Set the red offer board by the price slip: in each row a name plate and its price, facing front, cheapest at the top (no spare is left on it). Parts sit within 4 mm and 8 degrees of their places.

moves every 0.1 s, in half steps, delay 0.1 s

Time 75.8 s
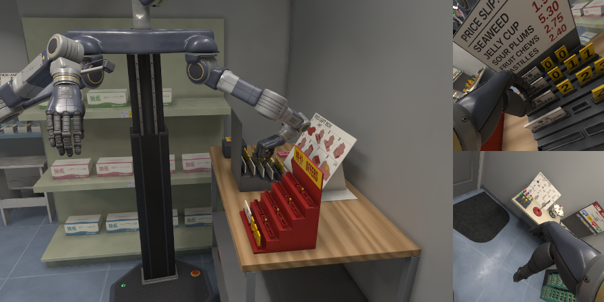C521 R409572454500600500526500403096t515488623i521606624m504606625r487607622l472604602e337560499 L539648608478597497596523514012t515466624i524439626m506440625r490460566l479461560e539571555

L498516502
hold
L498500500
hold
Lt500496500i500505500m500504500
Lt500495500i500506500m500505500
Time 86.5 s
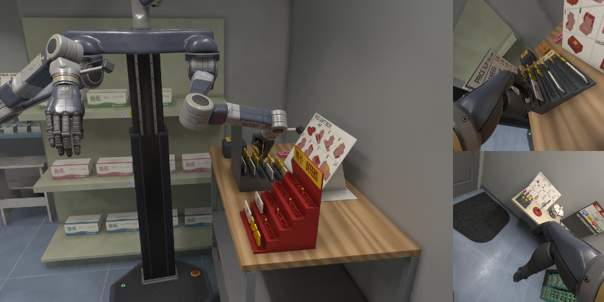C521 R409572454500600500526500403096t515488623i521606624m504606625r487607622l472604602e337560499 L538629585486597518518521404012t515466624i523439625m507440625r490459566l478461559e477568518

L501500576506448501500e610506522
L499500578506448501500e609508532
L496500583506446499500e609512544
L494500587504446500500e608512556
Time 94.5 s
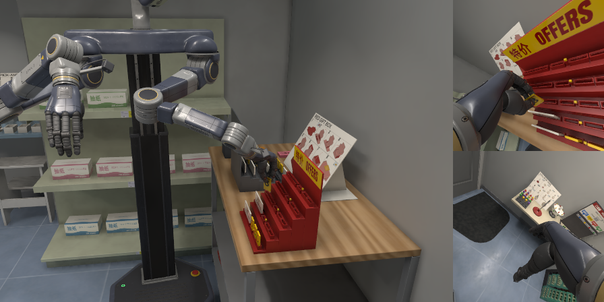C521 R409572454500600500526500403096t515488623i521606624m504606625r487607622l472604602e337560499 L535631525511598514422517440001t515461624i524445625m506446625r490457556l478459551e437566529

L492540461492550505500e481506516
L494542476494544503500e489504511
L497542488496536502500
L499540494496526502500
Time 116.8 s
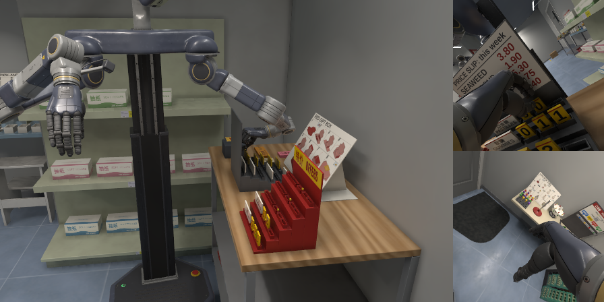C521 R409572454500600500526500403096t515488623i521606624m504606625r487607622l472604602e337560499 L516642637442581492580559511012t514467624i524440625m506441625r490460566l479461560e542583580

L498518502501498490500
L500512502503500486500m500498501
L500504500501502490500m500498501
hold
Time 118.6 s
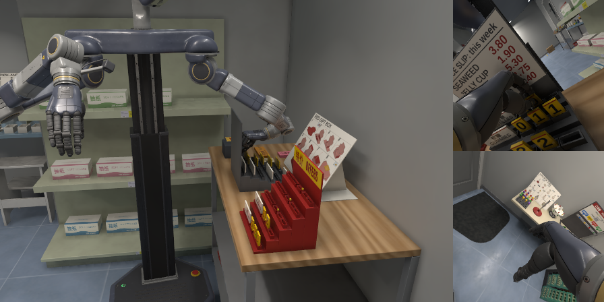C521 R409572454500600500526500403096t515488623i521606624m504606625r487607622l472604602e337560499 L516645637448585492584553512002t515461624i524443625m507444625r490460564l479461558e542582580

Lr500500497
L496500500r500500497l500500498
L492500501r500500497l500500498
hold
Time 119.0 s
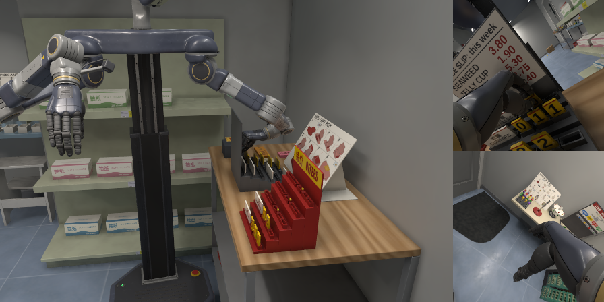C521 R409572454500600500526500403096t515488623i521606624m504606625r487607622l472604602e337560499 L516645637448585492584553512001t515461624i524444625m506444626r490460561l479460555e542582579

L496498500i499504498m500506497r500499497l500499498
L500484502
L506466501e509482491
L516448501500506498500r499499499l500499498e510472475
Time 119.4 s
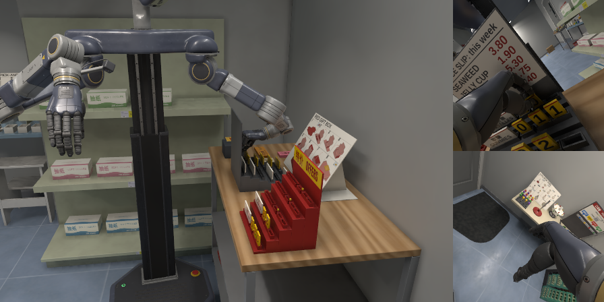C521 R409572454500600500526500403096t515488623i521606624m504606625r487607622l472604602e337560499 L516644637448585492584553512002t515461624i524444625m506445626r491459558l479459552e542582579

L526438496497516494500e508466457
L531436485495530492500e497464428
L531438471493540491500m500504498r500499499e485466407
L530446457493548491500e468470391
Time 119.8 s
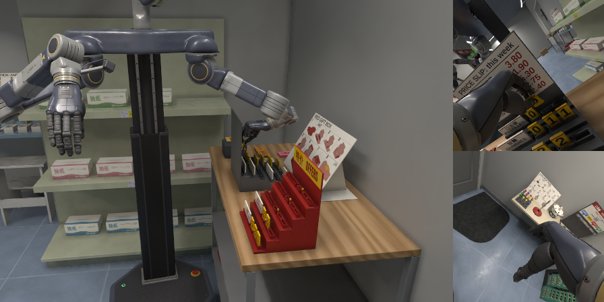C521 R409572454500600500526500403096t515488623i521606624m504606625r487607622l472604602e337560499 L521632636451587497587549501001t515461624i524444625m506446625r490458557l478458551e543575569

L529456443493550493500e451474386
L528468429491552495500e433478386
L526480417492554497500e417480389
L526490407494552499500e404486398
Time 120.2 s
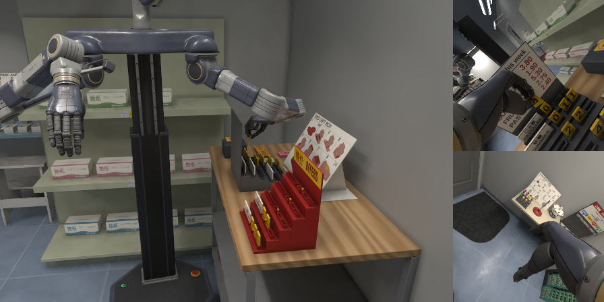C521 R409572454500600500526500403096t515488623i521606624m504606625r487607622l472604602e337560499 L529622624458590509583543465001t515461624i524445625m507446625r490458556l478458551e533569545

L523496401496552500500e395484409
L518502396496552500500e388484422
L516506392496552500500e386490438
L512506392494552501500e387490452
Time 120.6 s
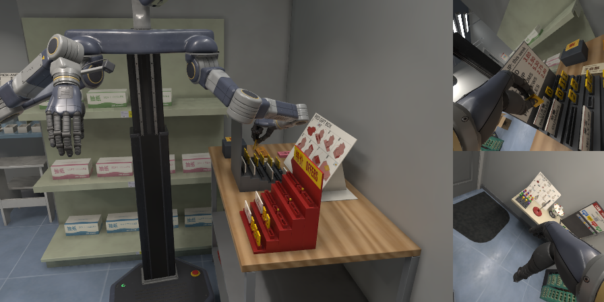C521 R409572454500600500526500403096t515488623i521606624m504606625r487607622l472604602e337560499 L534621603464591522563541434001t515461624i524445625m507446625r490458556l478458551e511566525

L508508395494552501500e390488464
L504508395494552501500e395488476
L500508396492554501500e398488485
L498508396492554501500e403486493
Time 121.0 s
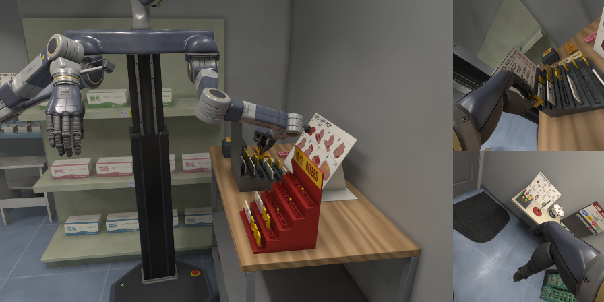C521 R409572454500600500526500403096t515488623i521606624m504606625r487607622l472604602e337560499 L537623579475592531531538413001t515461624i524445625m507446625r490458556l478458551e486563517

L494508396492552501500e412490500
L492510396492552501500e418492506
L493508398492552501500e428490509
L493508398492552501500e435492512
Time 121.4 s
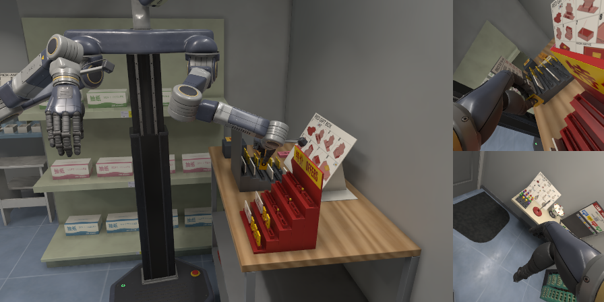C521 R409572454500600500526500403096t515488623i521606624m504606625r487607622l472604602e337560499 L536625553489594534489532406001t515461624i524445625m507446625r490458556l478458551e462560517

L493508398492552501500e441498516
L494508396492552499500e447502517
L496508396490554497500e455504516
L499510398490554497500e463506515
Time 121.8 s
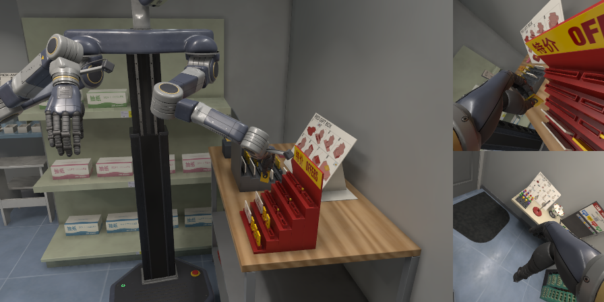C521 R409572454500600500526500403096t515488623i521606624m504606625r487607622l472604602e337560499 L535627533500595531457528414001t515461624i524445625m507446625r490458556l478458551e453560520

L499510400492552497500t500489496m499504499r500499500e471510515
L499512404489552495500e473512515
L502516409490552497500e477512514
L501522420490552499500e481514514
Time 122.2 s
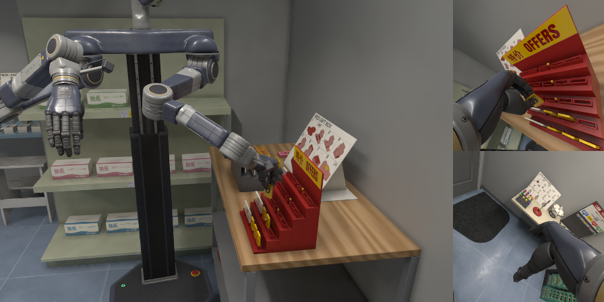C521 R409572454500600500526500403096t515488623i521606624m504606625r487607622l472604602e337560499 L535629510514597522427525436001t515461624i524444625m506445625r490457556l478458551e445562523

L502528434490552499500e481518516
L502534454492548501500e481518516
L502540474494542503500e487518513
L501542490496534502500e491518511
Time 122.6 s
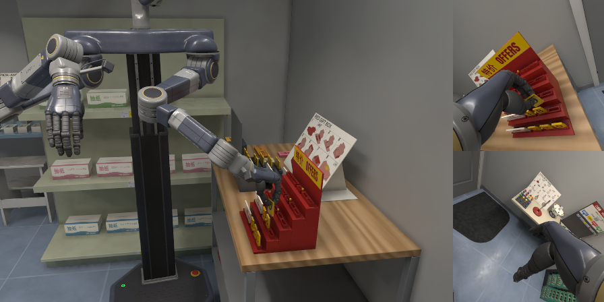C521 R409572454500600500526500403096t515488623i521606624m504606625r487607622l472604602e337560499 L535636493520598508407521470001t515461624i524444625m506445625r490457556l478458551e440566527

L502540498498526500500e497518508
L502532502500514500500
L500522502
L500514504
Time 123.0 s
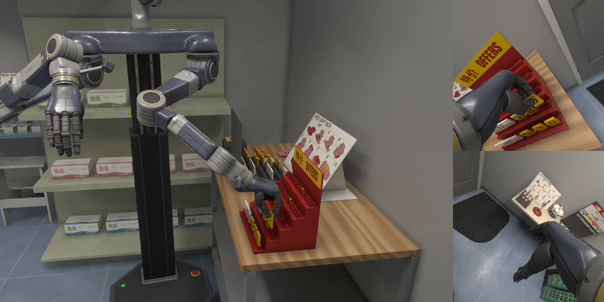C521 R409572454500600500526500403096t515488623i521606624m504606625r487607622l472604602e337560499 L535644491520598504403521485001t515461624i524444625m506445625r490457556l478458551e440569528

L500506504498500500500
hold
hold
hold
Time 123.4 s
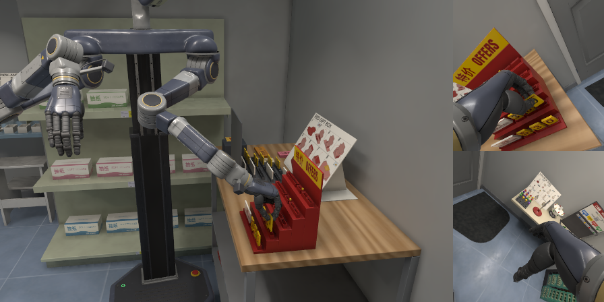C521 R409572454500600500526500403096t515488623i521606624m504606625r487607622l472604602e337560499 L535646491520598503403521485001t515461624i524444625m506445625r490457556l478458551e440570529

hold
hold
L504498504
hold
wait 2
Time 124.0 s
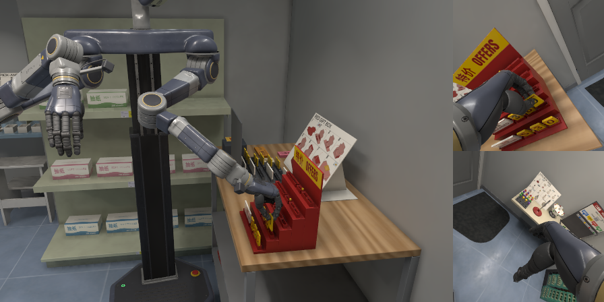C521 R409572454500600500526500403096t515488623i521606624m504606625r487607622l472604602e337560499 L536646492520598503403521485001t515461624i524444625m506445625r490457556l478458551e440570529

L504506504502504500500
L509514505504508502500
L507518505
L504518504
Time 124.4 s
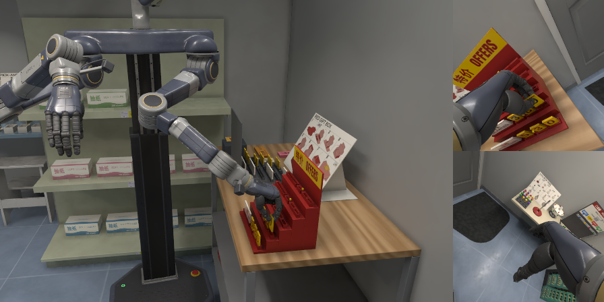C521 R409572454500600500526500403096t515488623i521606624m504606625r487607622l472604602e337560499 L536647492520598504403520488001t515461624i524444625m506445625r490457556l478458551e441571528

L502520502
L500520502
L500514502
Lt499490496i499503499
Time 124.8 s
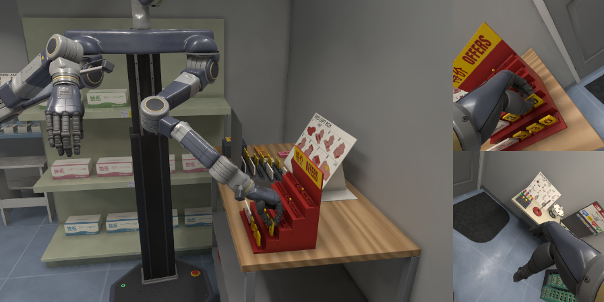C521 R409572454500600500526500403096t515488623i521606624m504606625r487607622l472604602e337560499 L537652492520598504403520489001t515461624i524444625m506445626r490457556l478458551e442574529

L500500504500500500500
hold
hold
L502500502
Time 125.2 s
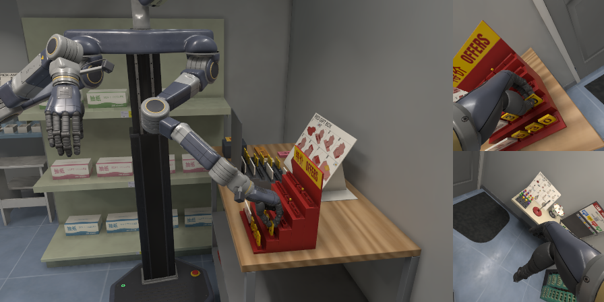C521 R409572454500600500526500403096t515488623i521606624m504606625r487607622l472604602e337560499 L536652492520598505403520489001t514461623i523444625m506445626r490457556l478458551e442575529

hold
Lt500493498i500503499m500504498
L500498502t500498500i500501500m500501500
L498498502t500501500i500499500m500499500
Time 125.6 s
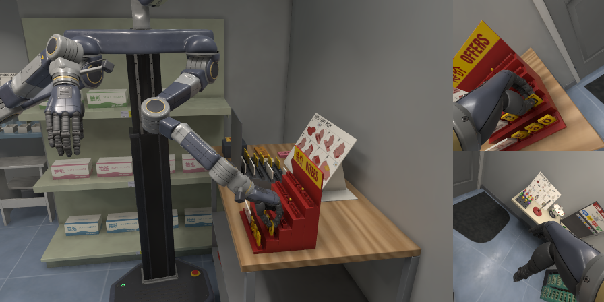C521 R409572454500600500526500403096t515488623i521606624m504606625r487607622l472604602e337560499 L537652492520598505403520489001t514461624i523444625m506445626r490457556l478458551e442575529

L498496502t500502500i500498500m500498500e502494496
Lt500503500i500496500m500497500
L500496502i500497500m500497500
L500494504i500499500m500496500r500501502l500501502
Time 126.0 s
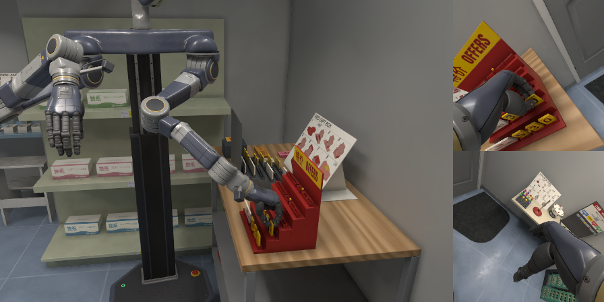C521 R409572454500600500526500403096t515488623i521606624m504606625r487607622l472604602e337560499 L536652492520598505403520489006t514463624i523442625m506443626r490457556l478458551e442574529

L501482506500498500500t500502500r500503504l500501503
L501468510498492500500i500500501r500502506l501502506
L500458520496482500500l500501504
L501456532496474500500t501501500i500499500e495470490
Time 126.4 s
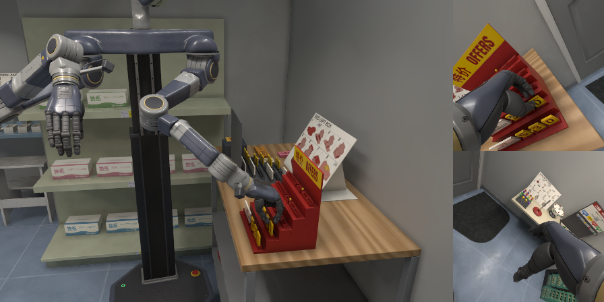C521 R409572454500600500526500403096t515488623i521606624m504606625r487607622l472604602e337560499 L536647493520598505403520485011t514466624i524440625m506439626r490460561l479460555e440570528

L502456544494464501500r500500502l500500502e501470488
L505456554492454501500r500500502e503474490
L506458560492450501500r500500502e507478489
L506464566492448499500r500500502l500500502e509480489
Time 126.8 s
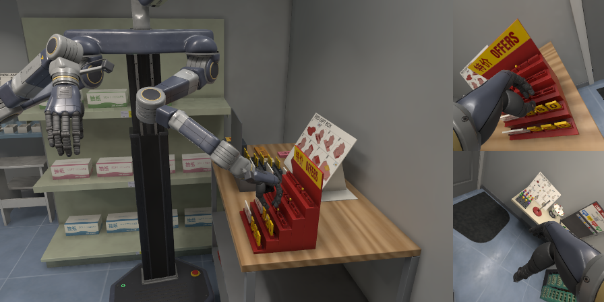C521 R409572454500600500526500403096t515488623i521606624m504606625r487607622l472604602e337560499 L536638501518598505410519460012t515467624i523440625m506439626r490459564l478460558e440565527

L507472572492448499500e515482487
L507480578492448499500l501500501e517484486
L508488584490448499500e521490486
L508496590490450499500e525492486
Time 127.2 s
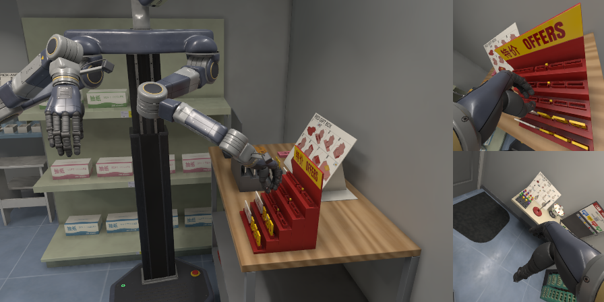C521 R409572454500600500526500403096t515488623i521606624m504606625r487607622l472604602e337560499 L537632516517598505432515428012t515467624i523439625m506439626r490460566l478460559e442561525

L509504594492450501500e535496483
L509506596492448501500e539500482
L509508598490448499500e548496479
L511508597490448499500e554496479
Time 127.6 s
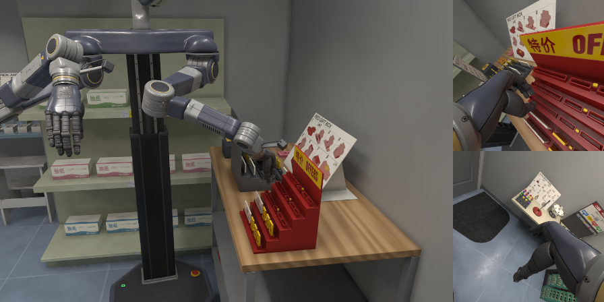C521 R409572454500600500526500403096t515488623i521606624m504606625r487607622l472604602e337560499 L539632536515599504465510407012t515467624i523439625m506439626r490459566l479460559e448559521

L511508595490450501500e564494478
L511506593492450501500e570494479
L510506589492448501500
L512506585492448501500
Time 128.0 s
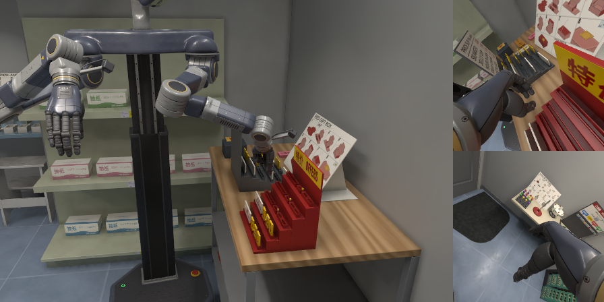C521 R409572454500600500526500403096t515488623i521606624m504606625r487607622l472604602e337560499 L541634556514599503503502400012t515467624i523439625m506439626r490459566l479460559e461558517

L514508581492450501500e594502493
L517508577492450499500e602498501
L519508571492448499500
L520510566492448501500
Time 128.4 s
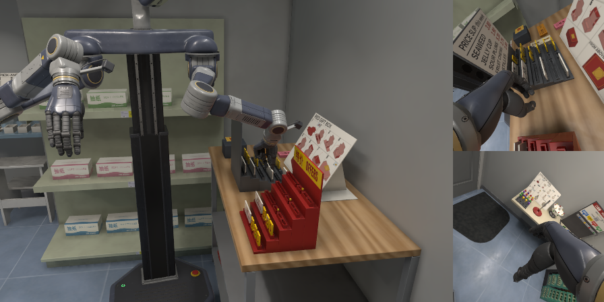C521 R409572454500600500526500403096t515488623i521606624m504606625r487607622l472604602e337560499 L544636574514599502541496409012t515467624i523439625m506439626r490459566l479460559e482558515

L522512562494448501500
L526512560494448501500e606506536
L527516558494448501500e607502546
L531518557494448501500e602504555
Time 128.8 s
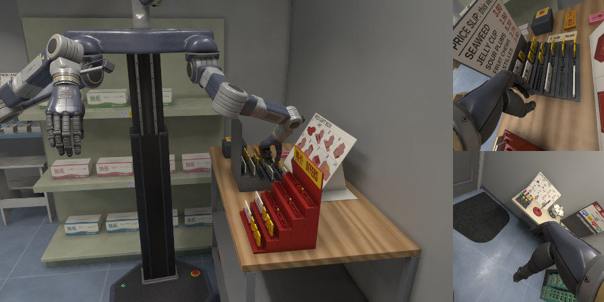C521 R409572454500600500526500403096t515488623i521606624m504606625r487607622l472604602e337560499 L549639587512599502574492433012t515467624i523439625m506439626r490459566l479460559e505560521

L533522555494450501500e596508565
L535524553494450501500e589510574
L539524553494448501500e584512585
L539526551494448501500e577512591
